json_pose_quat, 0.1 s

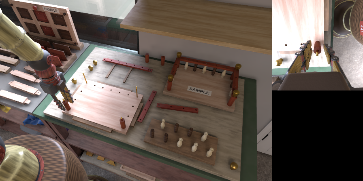R 392 -8 895, 0 0 -100, -96 26 0, 38. Camera -93 -439 1623, 62 11 -77, 11 -99 -5
{"arm": {"position": [0.392, -0.008, 0.895], "rotation": [0.001, -0.607, 0.795, -0.001], "gripper": 0.038}}

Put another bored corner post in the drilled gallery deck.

{"arm": {"position": [0.392, -0.008, 0.898]}}
